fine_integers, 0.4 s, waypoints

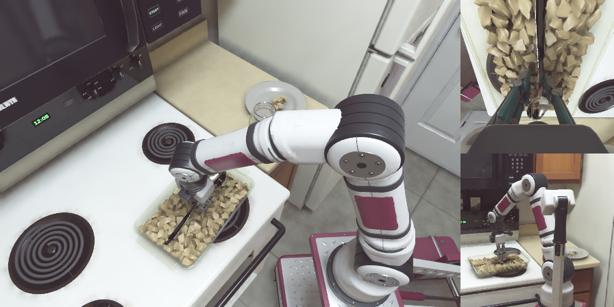R 712 -197 994, -2 -14 -99, 80 -60 7, 25. Camera 649 207 1780, -3 -58 -81, -100 5 0
71231,-19744,99363,27067,13395,-1183,2478

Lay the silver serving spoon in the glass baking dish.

71187,-19297,102045,27070,13398,-1192,4185
